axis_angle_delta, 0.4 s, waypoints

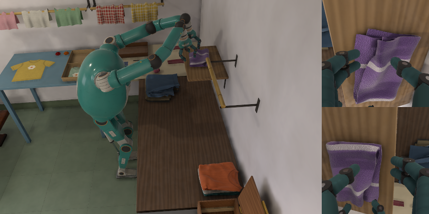R 589 -9 1184, 27 -2 -96, -96 3 -27, 52, tips 0 -35 145, 12 34 146, -12 34 147. L 636 109 1182, 27 -2 -96, 96 -4 27, 52, tips 0 35 145, 12 -34 146, -12 -34 147. Base. Camera 332 -1594 2170, 2 74 -67, 100 -7 -5

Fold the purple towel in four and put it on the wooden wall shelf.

right position: -0.4 0.0 3.6; rotation: -0.05 1.00 0.00 1.4; gripper: 5.2; thumb: 0.0 -0.1 0.0; index: 0.0 0.1 0.0; middle: 0.0 0.0 0.0
left position: 0.0 -0.1 4.1; rotation: 0.14 0.95 0.27 1.9; gripper: 5.2; thumb: 0.0 0.0 0.0; index: 0.0 0.0 0.1; middle: 0.0 0.0 0.0
base: 0.0 0.0 0.0
